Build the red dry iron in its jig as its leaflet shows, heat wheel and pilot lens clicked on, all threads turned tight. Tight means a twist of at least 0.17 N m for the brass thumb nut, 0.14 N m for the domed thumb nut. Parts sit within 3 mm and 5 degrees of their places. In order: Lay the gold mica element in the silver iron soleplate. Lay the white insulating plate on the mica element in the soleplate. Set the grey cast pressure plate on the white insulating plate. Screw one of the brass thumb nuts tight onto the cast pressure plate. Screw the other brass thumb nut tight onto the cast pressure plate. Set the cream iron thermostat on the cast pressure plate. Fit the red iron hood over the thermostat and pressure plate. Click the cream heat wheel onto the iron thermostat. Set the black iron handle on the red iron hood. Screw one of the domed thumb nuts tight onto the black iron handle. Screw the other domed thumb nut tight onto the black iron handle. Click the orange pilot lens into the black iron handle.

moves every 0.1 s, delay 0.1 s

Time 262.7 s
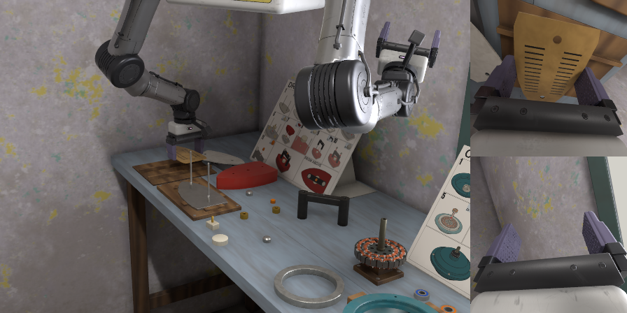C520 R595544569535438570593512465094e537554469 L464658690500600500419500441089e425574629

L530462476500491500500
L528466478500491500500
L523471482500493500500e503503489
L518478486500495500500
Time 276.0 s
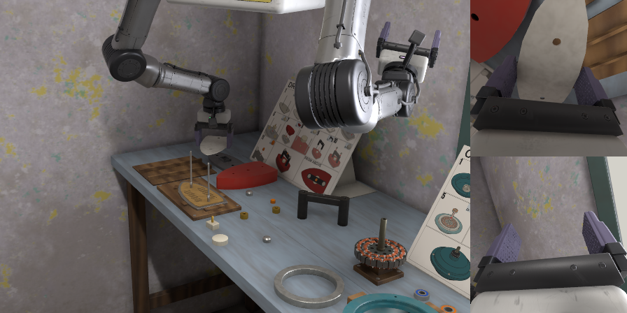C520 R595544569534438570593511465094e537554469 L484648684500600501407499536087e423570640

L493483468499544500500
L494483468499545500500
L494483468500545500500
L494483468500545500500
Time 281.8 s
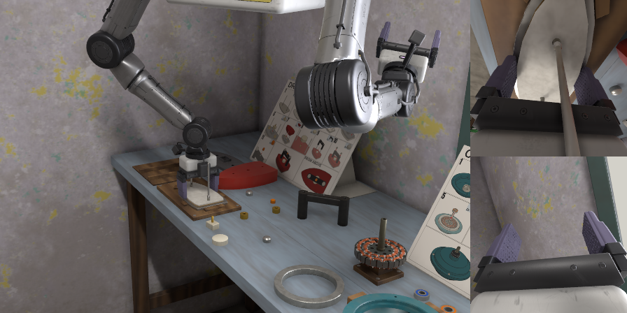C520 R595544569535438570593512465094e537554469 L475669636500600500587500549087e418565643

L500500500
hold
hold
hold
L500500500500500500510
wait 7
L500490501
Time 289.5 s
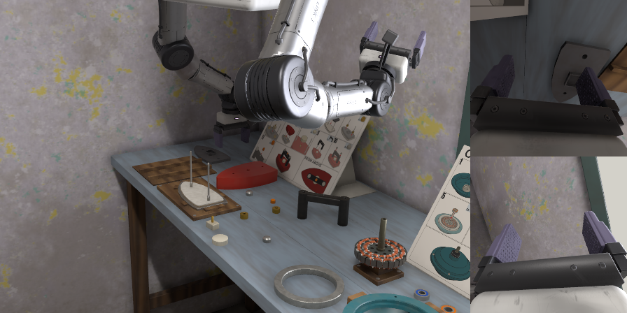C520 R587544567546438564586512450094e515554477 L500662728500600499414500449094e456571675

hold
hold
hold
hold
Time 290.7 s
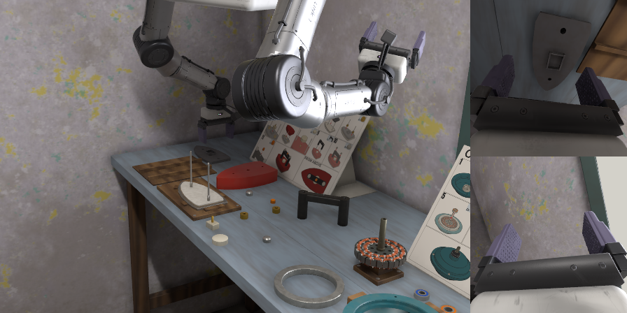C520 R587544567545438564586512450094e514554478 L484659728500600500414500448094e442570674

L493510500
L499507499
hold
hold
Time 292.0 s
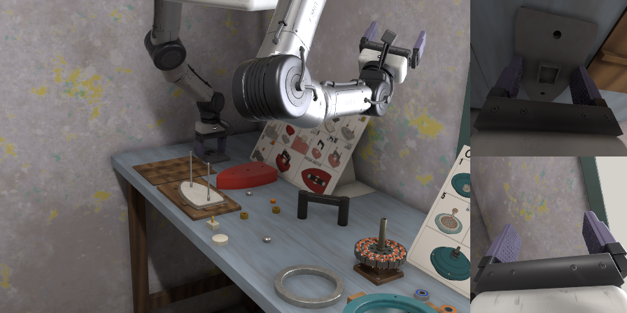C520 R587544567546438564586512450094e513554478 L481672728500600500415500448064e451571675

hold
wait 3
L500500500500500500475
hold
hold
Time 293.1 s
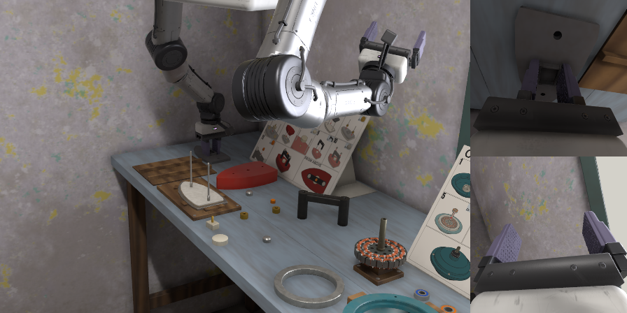C520 R587544567546438564586512450094e513554478 L481672728500600500414500448029e451571675

hold
hold
L500500500500500500490
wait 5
L500491498
L500481494
L498472481
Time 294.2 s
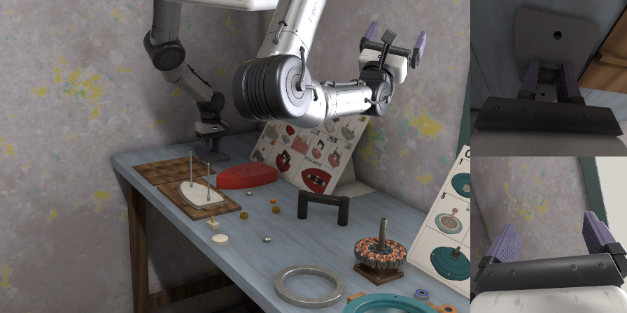C520 R587543567545438564586511450094e513554478 L481668726500600499414500448029e446571673

L498466465
L498467451500501500500
L498471447e455491476
L499473448e462491477
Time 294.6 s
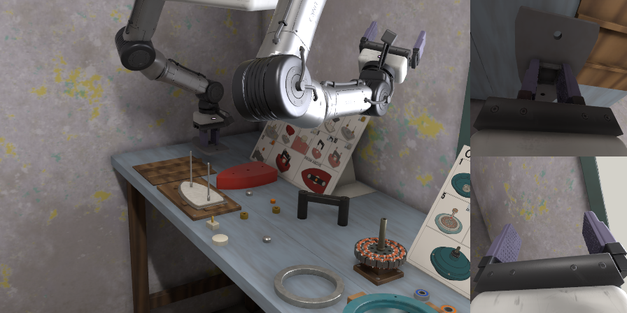C520 R587543567545438564586511450094e514554478 L480656708500600500414500449029e426569663

L498473448e466491476
L498473447e470491475
L498474446500501500500e473491475
L498474447e476491475
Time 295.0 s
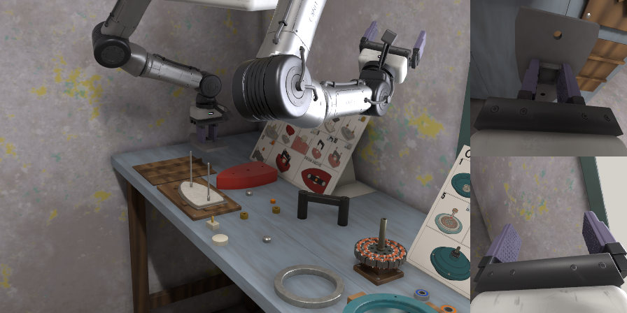C520 R587543567545438564586511450094e514554478 L479646689500600500414500449029e415566656

L498474447e479491474
L498473447e481491473
L499475446e483492472
L498480445
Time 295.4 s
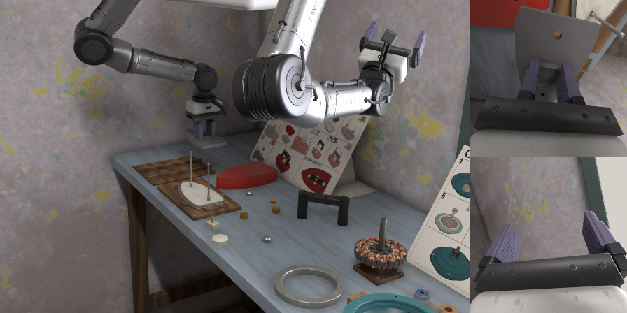C520 R587544567545438564586512450094e514554478 L478635664500600500414500450029e404561642

L498485444
L498491446499501500500
L499495451
L499501461
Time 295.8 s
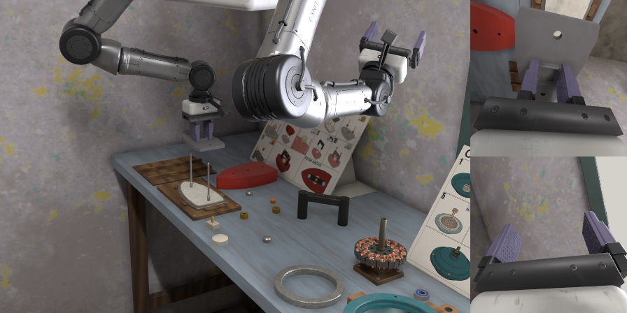C520 R587544567545438564586512450094e513554478 L477631644500600499413500450029e401560631

L499505472
L499508485
L499507495
hold
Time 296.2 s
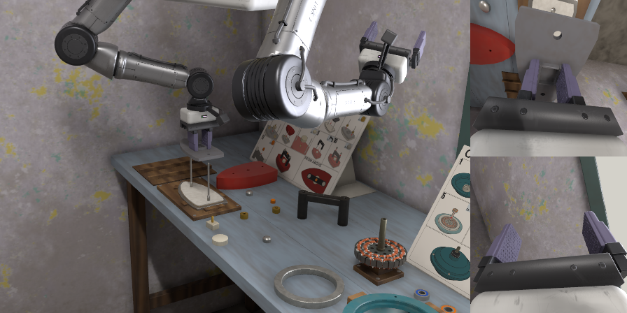C520 R587544567546438564586512450094e513554478 L477634633500600499413500450029e401560622

L500499501
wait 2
L500499501
L500501501501500500500e500500503
L500504501
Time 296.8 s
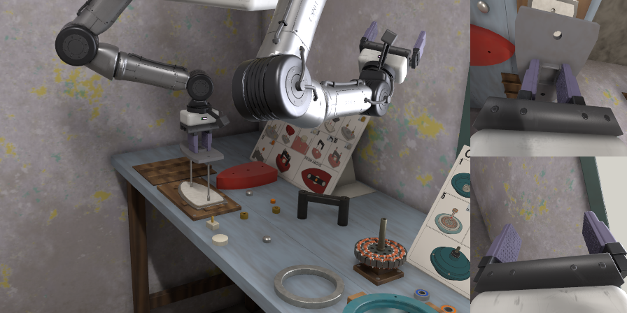C520 R587544567546438564586512450094e513554478 L477635634500600499413500450029e401560622

L500507500
L500512500
L500518500
L500530500
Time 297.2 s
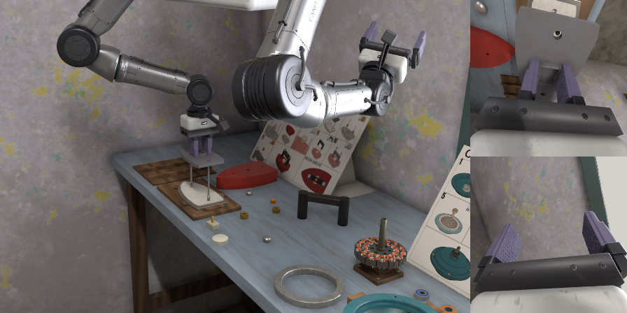C520 R587544567546438564586512450094e513554478 L477639634500600500413500450029e402561622

L500539500
L500540500e516513502
L500534500
L499522501
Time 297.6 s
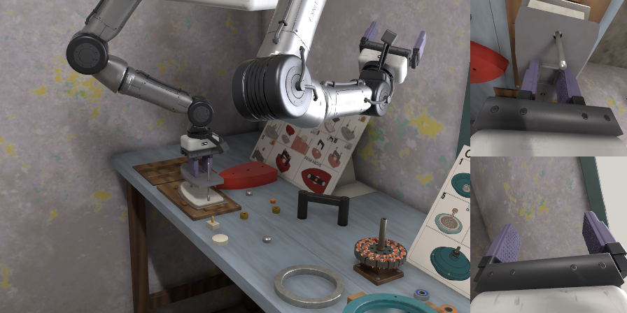C520 R587544567546438564586512450094e513554478 L477655634500600500413500450029e408566622

L499511500
L500503500
hold
L500498500
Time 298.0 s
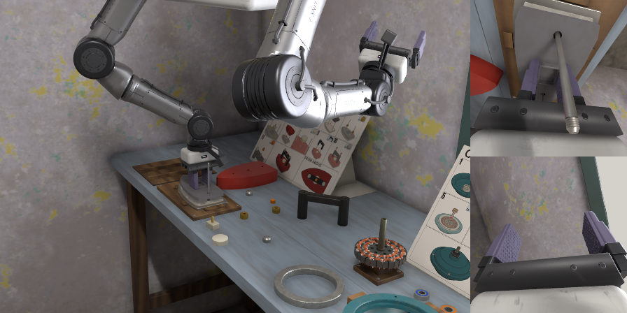C520 R587544567546438564586512450094e513554478 L477662634500600500413500450029e411568622

hold
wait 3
L500498501
L500500501
L500501501
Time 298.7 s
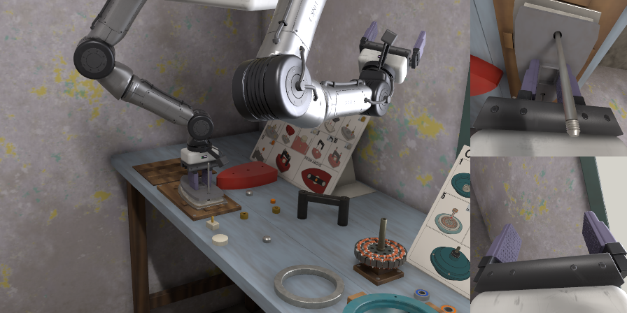C520 R587544567546438564586512450094e513554478 L477663634500600500413500450029e412568622

L500501500
L500501500
hold
L500500500
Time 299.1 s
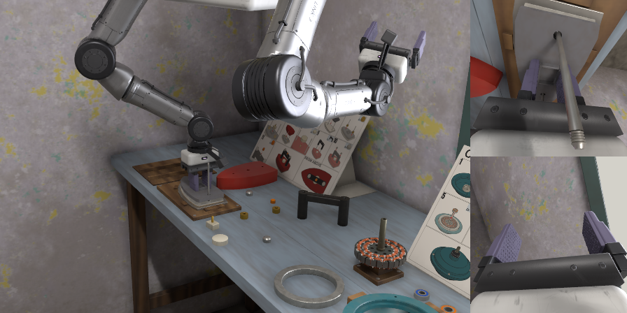C520 R587544567546438564586512450094e513554478 L477664634501600499413500450029e412569622

hold
L500500500501500500500
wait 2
L499499501
hold
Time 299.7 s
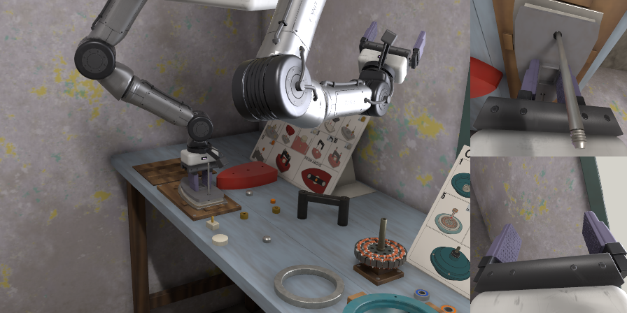C520 R587544567546438564586512450094e513554478 L477664634501600499413500450029e412568622

L498499502
L498499503
hold
hold
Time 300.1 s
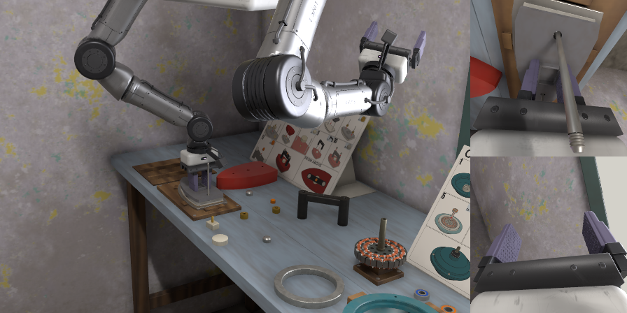C520 R587543567545438564586512450094e513554478 L476664634501600499413500450029e412568622

L501497500
L502497498
L502497497
L502498496
hold
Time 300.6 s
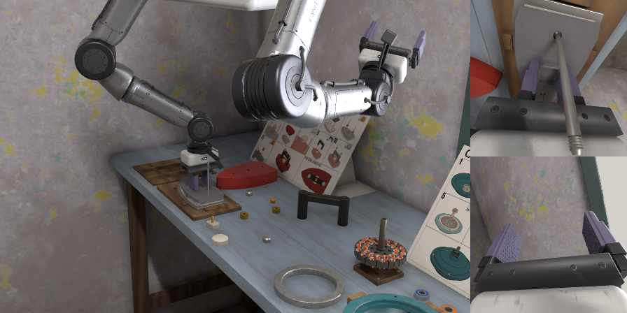C520 R587544567546438564586512450094e513554478 L477664634501600500413501450029e412569621

hold
L500498500
L499498501
L499498502
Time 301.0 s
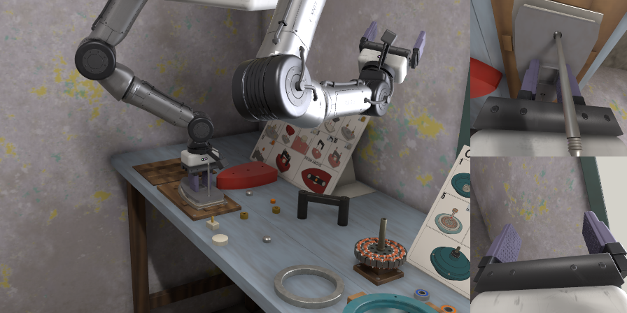C520 R587544567546438564586512450094e513554478 L477664633501600500413500450029e412569621

L500499502
L500499501
hold
hold
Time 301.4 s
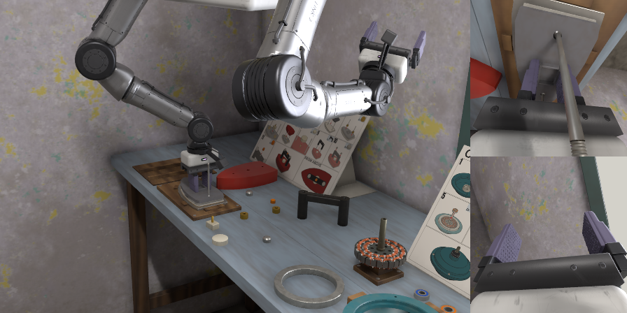C520 R587544567546438564586512450094e513554478 L477664634501600500413500450029e412569621

L500499500
L500500500
L500501500
hold
L500499501
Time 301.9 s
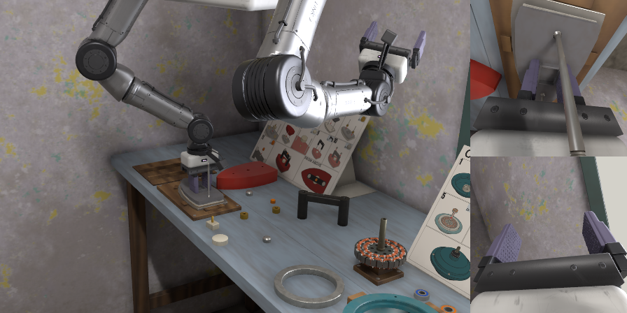C520 R587544567546438564586512450094e513554478 L477665634501600500413500450029e413569621

hold
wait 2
L500500500501500500511
hold
L500500500500500500500
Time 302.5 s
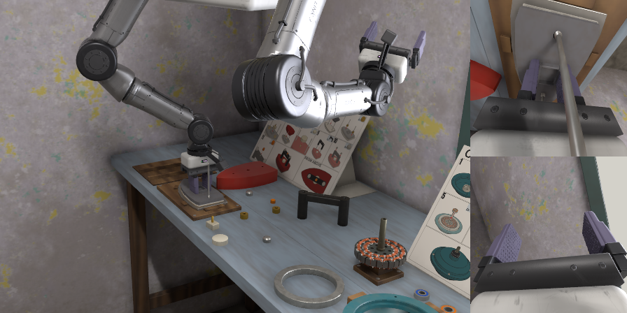C520 R587544567546438564586512450094e513554478 L477666634501600500413501450029e413569621

hold
L499500500
hold
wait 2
L500489500
